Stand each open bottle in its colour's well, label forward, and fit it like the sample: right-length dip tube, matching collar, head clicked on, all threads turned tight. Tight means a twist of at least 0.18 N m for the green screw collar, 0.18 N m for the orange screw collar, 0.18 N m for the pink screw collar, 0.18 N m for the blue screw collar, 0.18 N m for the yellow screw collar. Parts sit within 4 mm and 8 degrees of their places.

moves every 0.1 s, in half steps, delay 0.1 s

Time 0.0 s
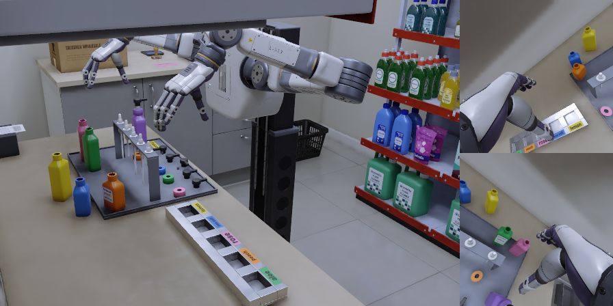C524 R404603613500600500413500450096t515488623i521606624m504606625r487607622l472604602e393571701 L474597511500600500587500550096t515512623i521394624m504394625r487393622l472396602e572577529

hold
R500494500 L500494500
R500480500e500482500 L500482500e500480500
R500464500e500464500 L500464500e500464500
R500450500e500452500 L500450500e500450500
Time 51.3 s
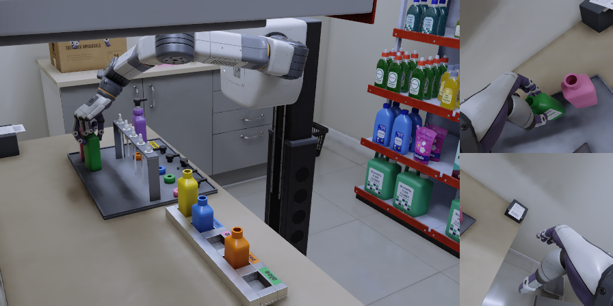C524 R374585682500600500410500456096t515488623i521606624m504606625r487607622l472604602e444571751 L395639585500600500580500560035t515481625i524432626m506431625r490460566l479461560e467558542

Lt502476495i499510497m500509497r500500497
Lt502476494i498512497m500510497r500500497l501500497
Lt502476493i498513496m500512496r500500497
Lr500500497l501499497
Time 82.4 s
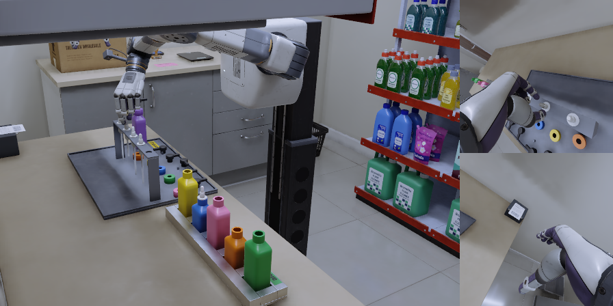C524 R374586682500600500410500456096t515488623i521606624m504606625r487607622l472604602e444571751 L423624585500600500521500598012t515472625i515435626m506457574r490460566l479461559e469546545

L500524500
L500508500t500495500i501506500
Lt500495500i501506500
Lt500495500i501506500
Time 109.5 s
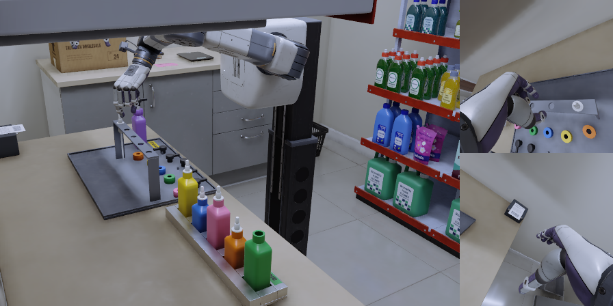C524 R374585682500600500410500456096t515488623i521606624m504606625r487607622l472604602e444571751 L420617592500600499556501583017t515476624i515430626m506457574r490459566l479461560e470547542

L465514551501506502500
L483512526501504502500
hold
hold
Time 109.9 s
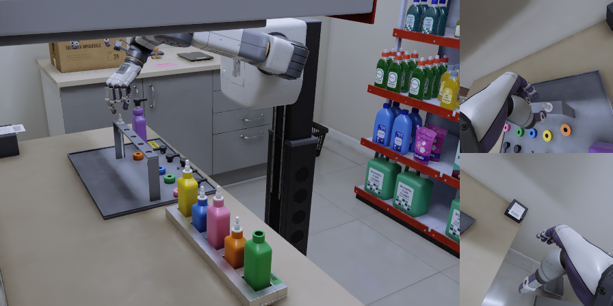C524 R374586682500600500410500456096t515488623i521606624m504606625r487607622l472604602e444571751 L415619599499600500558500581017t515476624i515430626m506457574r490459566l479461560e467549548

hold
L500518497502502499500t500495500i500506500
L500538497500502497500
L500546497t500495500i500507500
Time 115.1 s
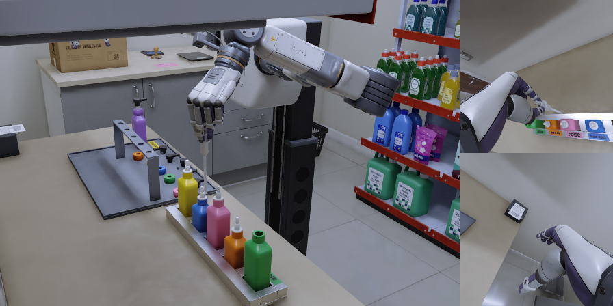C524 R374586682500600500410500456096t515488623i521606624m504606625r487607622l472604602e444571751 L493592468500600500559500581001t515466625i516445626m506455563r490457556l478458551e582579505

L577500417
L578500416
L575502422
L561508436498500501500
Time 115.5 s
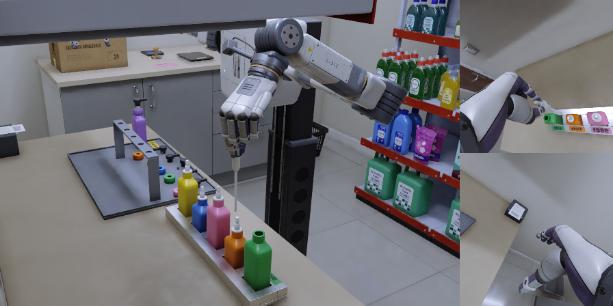C524 R374585682500600500410500456096t515488623i521606624m504606625r487607622l472604602e444571751 L509592451499600500559500581001t515466625i516445626m506455563r490457556l478458551e587583508

L543514455
L523510475
Lt501490497i502511496e496508498
Lt501493498i501507498
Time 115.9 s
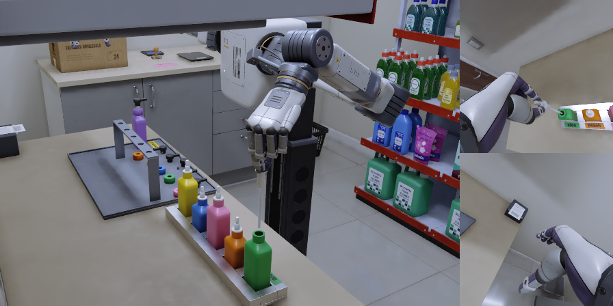C524 R374585682500600500410500456096t515488623i521606624m504606625r487607622l472604602e444571751 L517594442499600500559501581001t515466625i516445626m506455563r490457556l478458551e588584509

Lt501494498i501506498m500500501r500501501l500501501
Lm500500502r500501502l500501502
L500504500m500501503r500501503
L498516501497498500500
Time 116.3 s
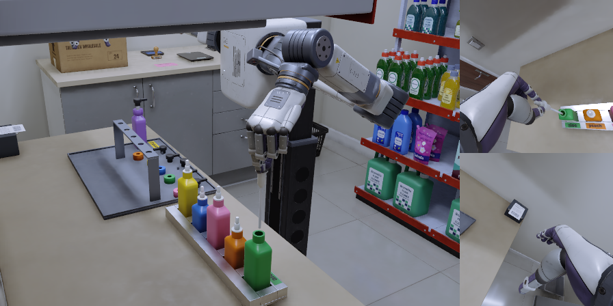C524 R374585682500600500410500456096t515488623i521606624m504606625r487607622l472604602e444571751 L517594443499600500559501581001t515466624i516444626m506456565r490458558l478459553e587585509

L500530503494498500500
L500546503
L501560502
L500572500
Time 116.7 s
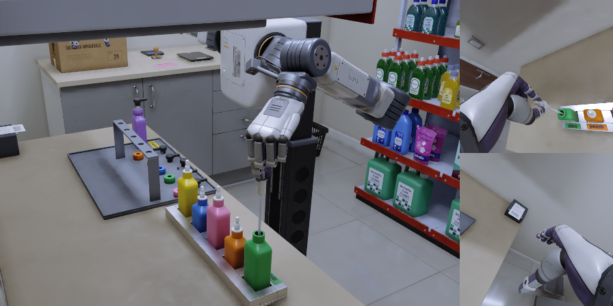C524 R374586682500600500410500456096t515488623i521606624m504606625r487607622l472604602e444571751 L517601443499600497558503581001t515466624i516444626m506456566r490458559l478459553e591587512

L502578499
L500576500e516516515
L500568500e510516512
L500554500
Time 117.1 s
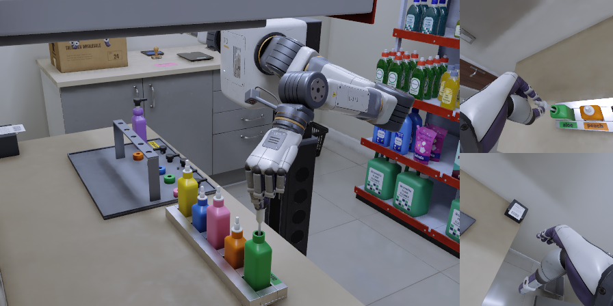C524 R374586682500600500410500456096t515488623i521606624m504606625r487607622l472604602e444571751 L517617443499600497558503581001t515466624i516444626m506456566r490458559l478459553e594590514

L500546500
L500540500
L500534500
L500520500
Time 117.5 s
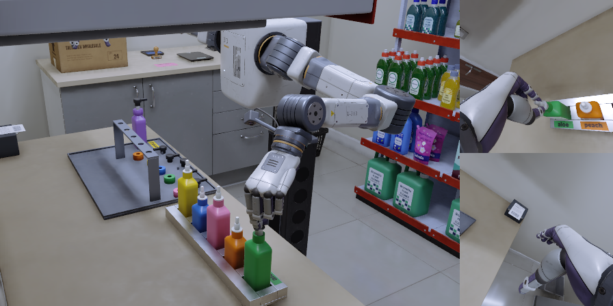C524 R374585682500600500410500456096t515488623i521606624m504606625r487607622l472604602e444571751 L517626443499600497558503581001t515466624i516444626m506456566r490458559l478459553e595590516

hold
Li501507498l501501501
Lt501492498i501508497
Lt501494498i501507498l501500500
Lt500498499i500502499l500499499
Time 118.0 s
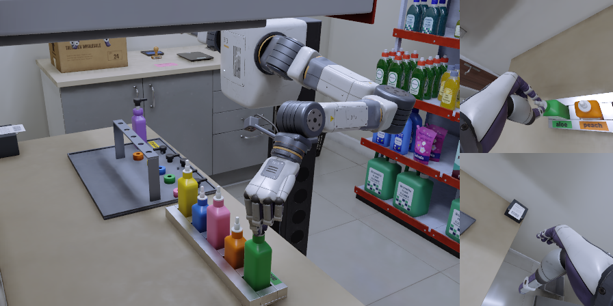C524 R374586682500600500410500456096t515488623i521606624m504606625r487607622l472604602e444571751 L517627443499600497558503581001t515467624i516444626m506456566r490458559l479459553e595590516

L500498500t500501500i500499500
L500496500t500503500i500497500
L500492500t500505500i499495500
L500476500t500509500i499488499m500501503r500501503l500502502
L500458500t500504500i499491499m500502504r500501504l500502503
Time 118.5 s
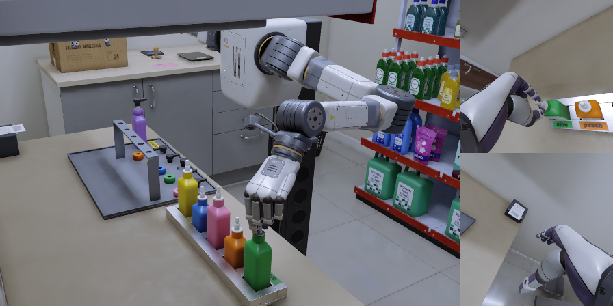C524 R374585682500600500410500456096t515488623i521606624m504606625r487607622l472604602e444571751 L517624443499600497558503581013t515474624i515436625m506457568r490459561l478460554e595590516

L500452500t500501500i500495500m500502504r500501504l500501502e492502494
L500460500t500498500m500500502r500501503l500500502
L499476498m500500502r500500502
Lr500500502l500500502
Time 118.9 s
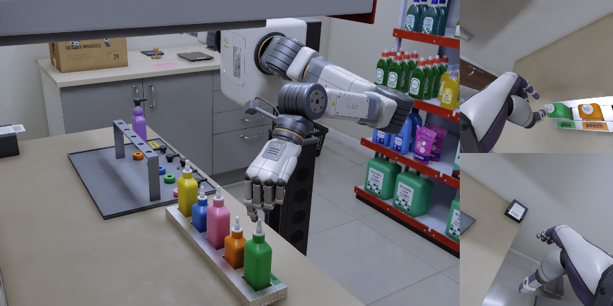C524 R374585682500600500410500456096t515488623i521606624m504606625r487607622l472604602e444571751 L517617443499600497558503581012t515473624i515433626m506458571r490459565l478461557e594590514

Lm500500502
Lm500499502l501500502
Lm500499501
Lt500504501i500495501m500500505l500500501
Lt500516502i501482502m499497520
Lt500529501i504471501m498477543
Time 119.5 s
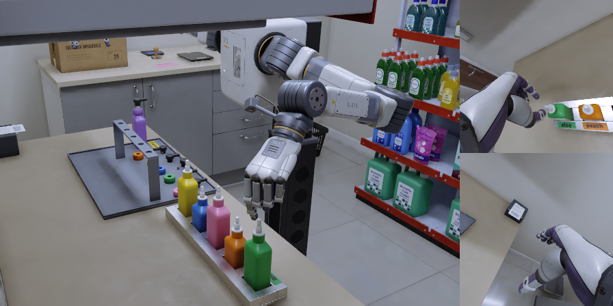C524 R374585682500600500410500456096t515488623i521606624m504606625r487607622l472604602e444571751 L517617443499600497558503581021t515478625i516425627m506458581r490459566l478461559e593590514

Lt500533498i507471498m497448545
Lt500524496i507480496m501442527l501500501
Lt500512497m502463506
Lm502483500
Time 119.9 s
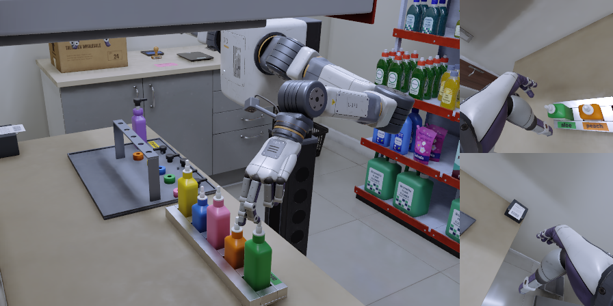C524 R374585682500600500410500456096t515488623i521606624m504606625r487607622l472604602e444571751 L517617443499600497558503581096t515511623i523397625m505400625r490459566l479461560e593590514

hold
hold
Lm500499500
L491496514t500483501i500511500m500512499
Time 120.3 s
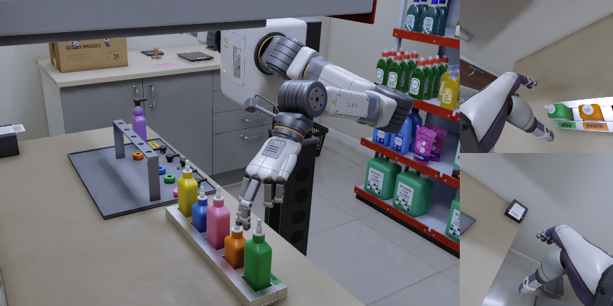C524 R374585682500600500410500456096t515488623i521606624m504606625r487607622l472604602e444571751 L517617443499600497558503581096t515512623i523397625m506395626r490459566l479461560e593590514

L473490536
L453490562t500486501i500510500m500512500
L439494582t500488500i500510499m500513500
L430500593t500493500i500511500m500512500e489494491
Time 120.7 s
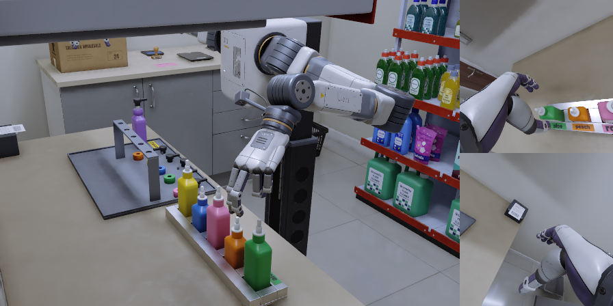C524 R374585682500600500410500456096t515488623i521606624m504606625r487607622l472604602e444571751 L508616454499600497558503581068t515493625i523411626m506410625r490459566l479461560e594589514

L429504596t500494500i500504500m500505500e481490485
L431504597t500497500i500504500m500504500e479486481
L436506598503500500500t500497500i500502500m500501500l500500499e476476478
L436504598t500499500i500503500m500503500l500501500e466474474
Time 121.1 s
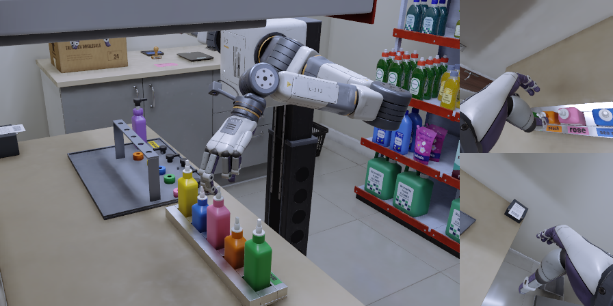C524 R374585682500600500410500456096t515488623i521606624m504606625r487607622l472604602e444571751 L494616474499600497558503581054t515487624i523419625m506418625r490459566l479461560e590586511

L439504601t500497500l500500499
L440502602t500501500i501500500m501500500l500500501
L442504604t500501500m500501500l500499500
L445504604t500501500l500500501
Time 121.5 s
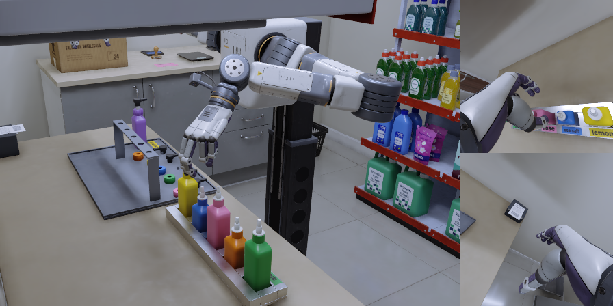C524 R374585682500600500410500456096t515488623i521606624m504606625r487607622l472604602e444571751 L482617495499600497558503581052t515487624i524419625m506419625r490459566l479461560e580578504

L449504606502500499500
L450504607i500501500e400440467
L451504609e389436472
L453502610503500500500l500500499e378434482
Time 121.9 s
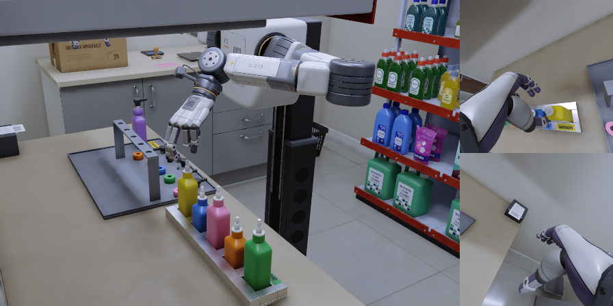C524 R374585682500600500410500456096t515488623i521606624m504606625r487607622l472604602e444571751 L472618517500600497558502581052t515487624i524420625m506420625r490459566l479461560e560566497

L454504612e364436493
L458504610
L461504611
L464504611
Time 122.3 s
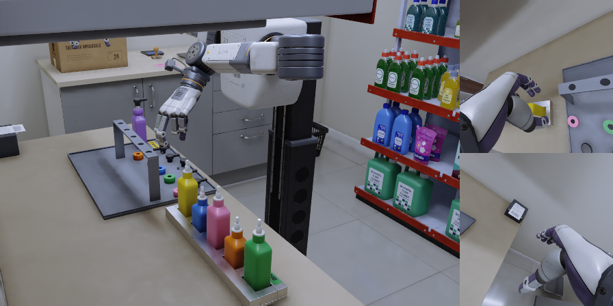C524 R374585682500600500410500456096t515488623i521606624m504606625r487607622l472604602e444571751 L463619539500600498558502581052t515487624i524420625m506420625r490459566l479461559e531555498

L466504614e351462548
L469506614e355468562
L471508616502500499500e360478574
L475522612e371498577
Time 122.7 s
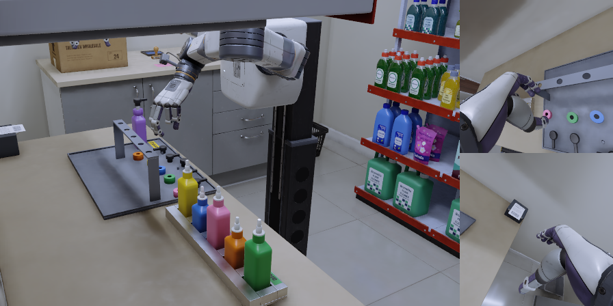C524 R374585682500600500410500456096t515488623i521606624m504606625r487607622l472604602e444571751 L457620563500600499558501581052t515487624i524420625m506420625r490459566l479461559e500548510

L477540605e379516584
L483566584e398536575
L486590552503500500500e428558552
L493608522e452572531
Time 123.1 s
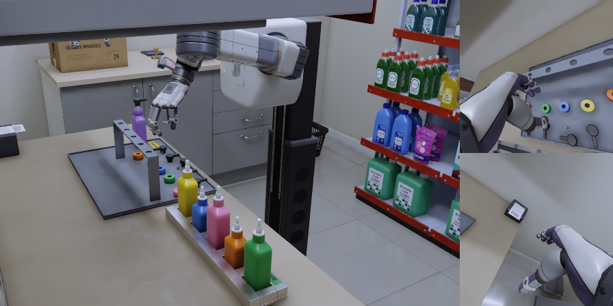C524 R374586682500600500410500456096t515488623i521606624m504606625r487607622l472604602e444571751 L453633580500600499558501581052t515487624i524420625m506420625r490459566l479461559e479555525

L495610504e469574519
L488590492e484558509
L477564486
L475534487
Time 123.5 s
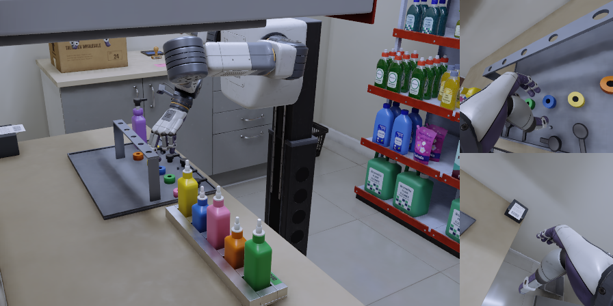C524 R374585682500600500410500456096t515488623i521606624m504606625r487607622l472604602e444571751 L450651580500600500558500581052t515487624i524420625m506420625r490459566l479461559e475567527

L486514491
hold
hold
hold
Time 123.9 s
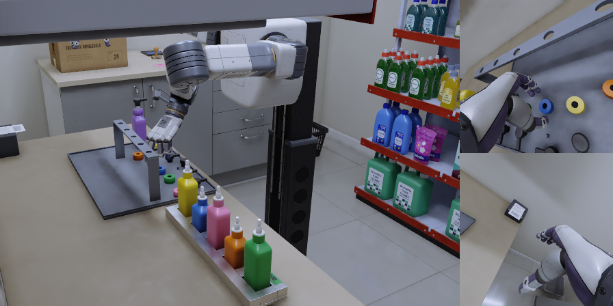C524 R374585682500600500410500456096t515488623i521606624m504606625r487607622l472604602e444571751 L448653579500600500558500581052t515487624i524420625m506420625r490459566l479461559e475568527

L501516502t500488500i500512500m500512500
L500532503500502500500
L500538500t500489500i499513500m500512500
L500532500t500491500i499506500m500505500
L500522500t500497500m500505500
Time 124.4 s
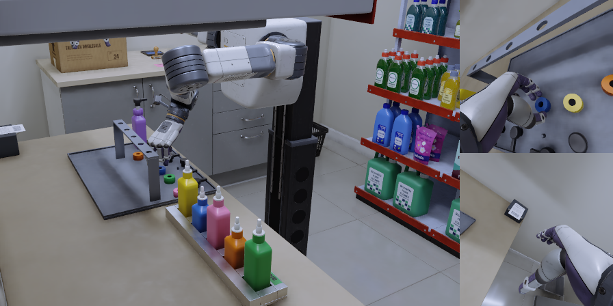C524 R374586682500600500410500456096t515488623i521606624m504606625r487607622l472604602e444571751 L448660579500600500559500581026t515475625i524433626m506434625r490459566l479461559e474573527

Lt501496499i500503499m500501499
L500502500t502488497i499508498m500504498r500500498l500500498
Lt502480494i499511497m500507497r500500497l501500497
L501498502t502486496i499508498m500505498
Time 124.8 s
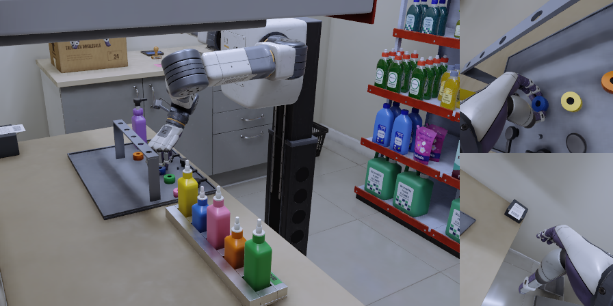C524 R374585682500600500410500456096t515488623i521606624m504606625r487607622l472604602e444571751 L448661579500600500559500581024t515474624i524434626m506435625r490459565l479461558e474574528

L505480503r500500497l501499497e500482500
L512460505i498509497r499500497e503472497
L519440510500494500500l500500498e503466500
L527432506500488500500r500500497l500500498e506462498
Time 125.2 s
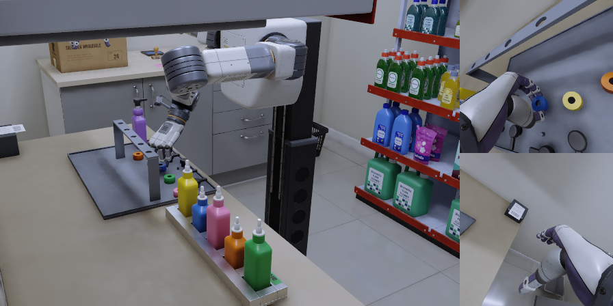C524 R374586682500600500410500456096t515488623i521606624m504606625r487607622l472604602e444571751 L450655580500600500559500581024t515473624i524434625m506435624r490459561l479460555e474569528

L530426477500478500500t502486496l500500498e524456479
L531430441500470500500t502484495i499510497m500505498r500499497l500499498
L534438415500466500500t502482495i499511497m500506498
L536448405500468500500t503481495m500507498l500499499
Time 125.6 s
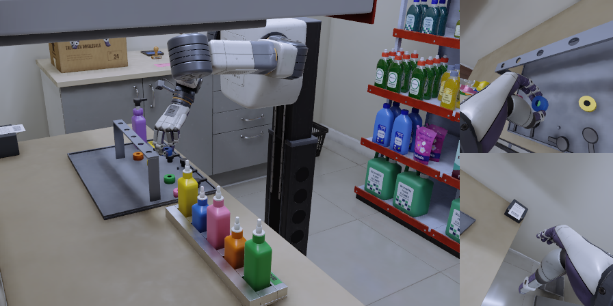C524 R374586682500600500410500456096t515488623i521606624m504606625r487607622l472604602e444571751 L456641573500600500544500590023t515473624i524434625m506435624r490459558l479460552e483561519

L538454403500468500500r500499499l500499499e596468430
L538454403499468498500t502484495i498510497m500505498e602470435
L538456403499470498500t502482495i498511497m500506498r500499499e607476444
L538456403499470498500t503481494m500507497r499499499e611482451
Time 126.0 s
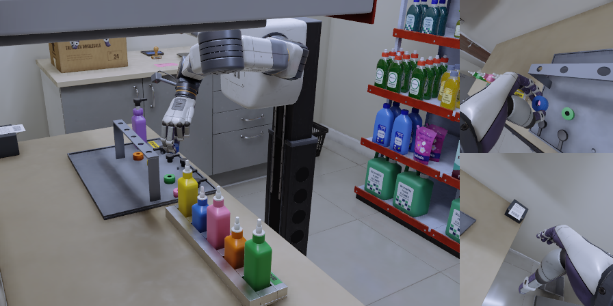C524 R374585682500600500410500456096t515488623i521606624m504606625r487607622l472604602e444571751 L464631553500600500522500597023t515473624i524434625m506435625r490458557l478458551e505555506

L538456403500470500500t502488497i499509498m500504499e615488461
L538456403500468500500t502487496m500504498
L538456403499468498500t502488497
L536458405499470498500t502486496
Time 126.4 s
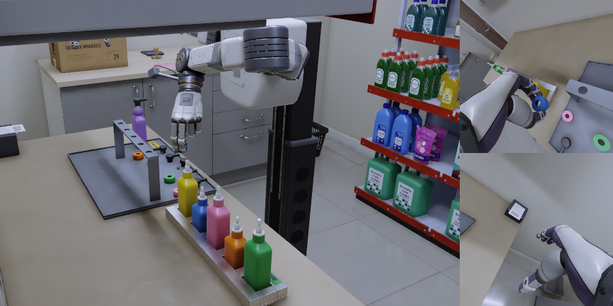C524 R374585682500600500410500456096t515488623i521606624m504606625r487607622l472604602e444572751 L473620530500600501498499600024t515473624i524434626m506435624r489457556l478458551e529554498

L536458405499470498500t502484496i498510497m500505498
L538460401498466501500t502486497m500504499
L540474399498462501500t502484496m500505499e574518500
L541494401499458498500t502482495i498511497m499506498
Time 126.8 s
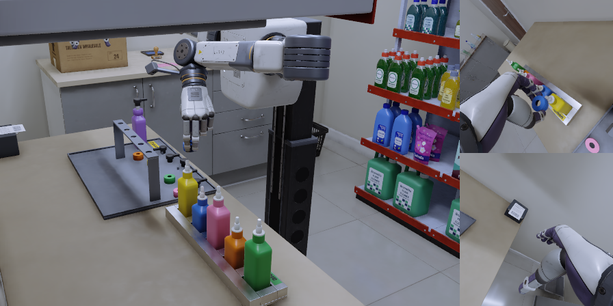C524 R374585682500600500410500456096t515488623i521606624m504606625r487607622l472604602e444571751 L480613513500600501477499597024t515473624i524434625m506435624r489457556l478458551e548559497

L534530415499454498500t503481494i498512496m499507497
L526562432499452498500
L513572460497462500500
L504560483497476500500t502483495i499511497m500505498
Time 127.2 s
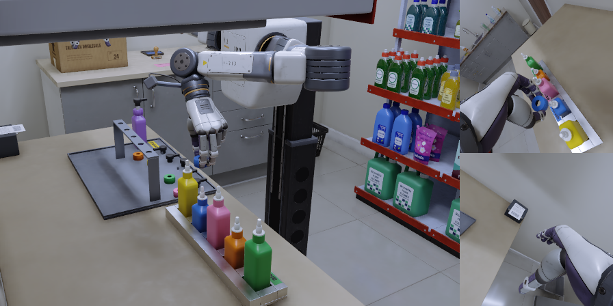C524 R374585682500600500410500456096t515488623i521606624m504606625r487607622l472604602e444571751 L487623496500600500445500584023t515473624i523434625m505436624r489457556l478458551e551564496

L500534497498488501500t502486496i499510497m500504499
L501512502500496500500t502488497i499509498m501503499
hold
hold
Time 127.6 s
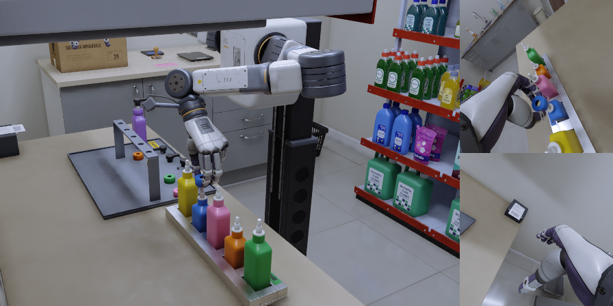C524 R374585682500600500410500456096t515488623i521606624m504606625r487607622l472604602e444571751 L487627495500600500441500581024t515473624i524434625m506435624r489457556l478458551e550565496

L497516500
L497530500
L498538501e493502498
L500538500e492498499
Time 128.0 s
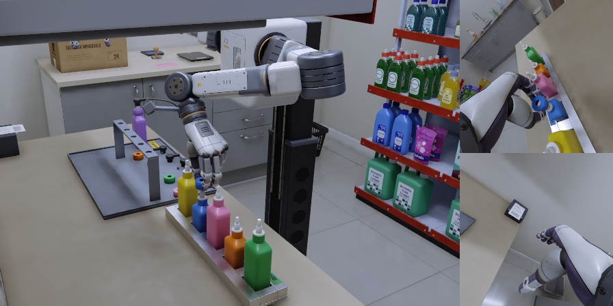C524 R374586682500600500410500456096t515488623i521606624m504606625r487607622l472604602e444571751 L486631495500600500441500581024t515473624i524434626m506435625r489457556l478458551e549565496

L500534500e492504499
L498530501e493508498
L498520501
hold
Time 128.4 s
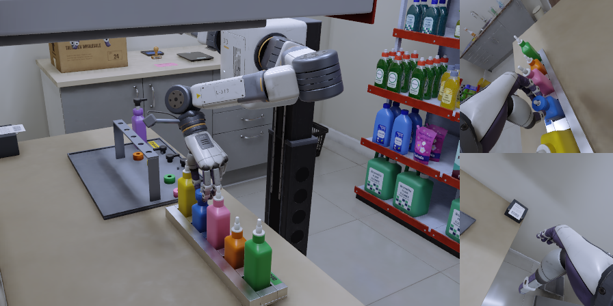C524 R374585682500600500410500456096t515488623i521606624m504606625r487607622l472604602e444571751 L486638495500600500441500581024t515473624i524434626m506435625r489457556l478458551e547566495

hold
Lt501485496i499510497m499504499
L500502500500504500500t501487497i499509497
L500502500500528500500m500503499
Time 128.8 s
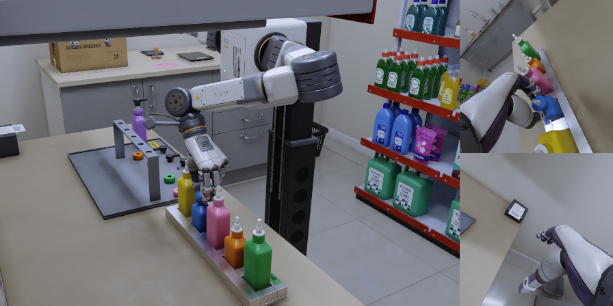C524 R374586682500600500410500456096t515488623i521606624m504606625r487607622l472604602e444571751 L486638495500600500442500581024t515473624i524434625m506436624r489457556l478458551e547566495

L502500499500556500500
L502502499501584502500t502485496i498510498m500504499
L502502499501600502500t502483495i498511497m500505498
L502502499500608500500t502485496i498510497m500504499
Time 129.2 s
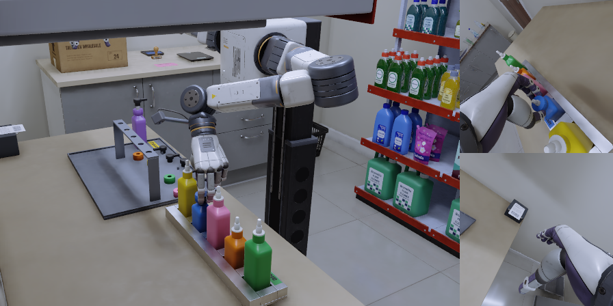C524 R374585682500600500410500456096t515488623i521606624m504606625r487607622l472604602e444571751 L486638495500600501490499600024t515473624i524434625m506435624r489457556l478458551e562571497

L499502498500610500500t502483495i499511496m500505498
L499502498498612501500t502481494i498512496m500506498
L500502500500610503500
L500502500500600503500i498512497e571508542
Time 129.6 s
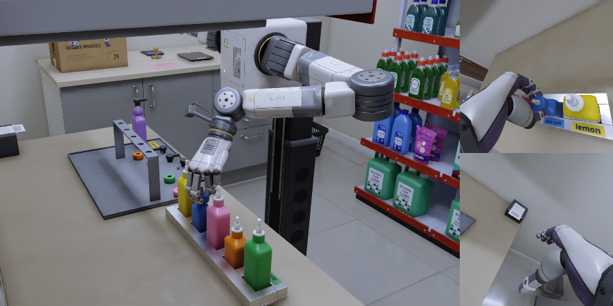C524 R374585682500600500410500456096t515488623i521606624m504606625r487607622l472604602e444571751 L486638495500600500570500571023t515473624i524434625m506436624r489457556l478458551e584580507

L499502498501592502500
L499502498500584500500
L499500498501580502500
L499502498501580502500
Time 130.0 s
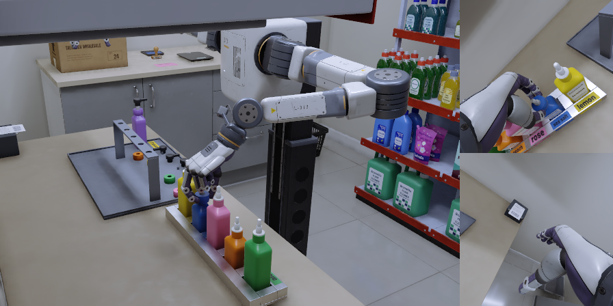C524 R374586682500600500410500456096t515488623i521606624m504606625r487607622l472604602e444571751 L486638495501600500596499527023t515472624i524433625m506435624r489457556l478458551e590579511

L499502498501580502500
L500502500500582500500
L500502500500586500500
L498502501500596500500t502484496m500505499
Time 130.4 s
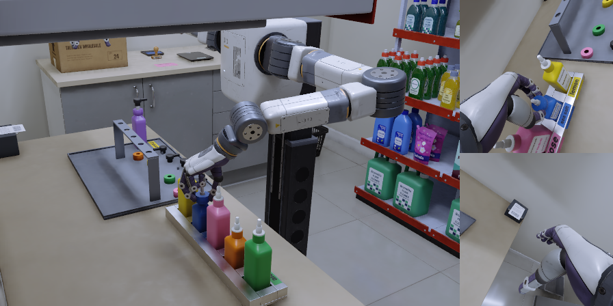C524 R374585682500600500410500456096t515488623i521606624m504606625r487607622l472604602e444571751 L486639495500600500595500470023t515472624i524433625m506435624r489457556l478458551e585578507

L498502501500604500500t502482495m500506498
L498502501500610500500
L498502501500610500500
Re502500499 L498502501500610500500e399480469
